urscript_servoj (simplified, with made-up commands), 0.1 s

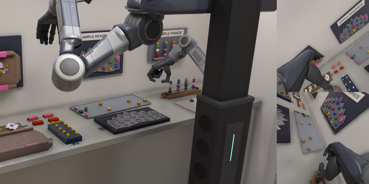R joints 33 13 -26 107 37 -91 -44, 443 -156 906, 3 4 -100, 66 75 5, 14, tips 18 26 106, 18 67 108, 6 44 74, -10 41 66, -21 39 60. L joints 91 69 -43 116 79 -104 10, 355 402 1149, 0 0 -100, -100 0 0, 96, tips 15 12 123, 21 -106 124, 4 -106 125, -13 -107 122, -28 -104 102. Torso joints 624. Base. Camera -941 947 1434, 77 -55 -31, -57 -82 6
right: servoj([0.5686, 0.2254, -0.4571, 1.8643, 0.6442, -1.5924, -0.7674])
right: rq_move(218)
right: set_thumb([0.018, 0.026, 0.106])
right: set_index([0.018, 0.067, 0.108])
right: set_middle([0.006, 0.044, 0.074])
right: set_ring([-0.010, 0.041, 0.066])
right: set_little([-0.021, 0.039, 0.060])
left: servoj([1.5910, 1.2112, -0.7490, 2.0255, 1.3849, -1.8201, 0.1741])
left: rq_move(0)
left: set_thumb([0.015, 0.012, 0.123])
left: set_index([0.021, -0.106, 0.124])
left: set_middle([0.004, -0.106, 0.125])
left: set_ring([-0.013, -0.107, 0.122])
left: set_little([-0.028, -0.104, 0.102])
set_torso([0.624])
set_base([0.000, 0.000, 0.0000])

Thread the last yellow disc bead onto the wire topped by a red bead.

right: servoj([0.4520, 0.2127, -0.5283, 1.8584, 0.6023, -1.5115, -0.6870])
right: set_thumb([0.018, 0.027, 0.106])
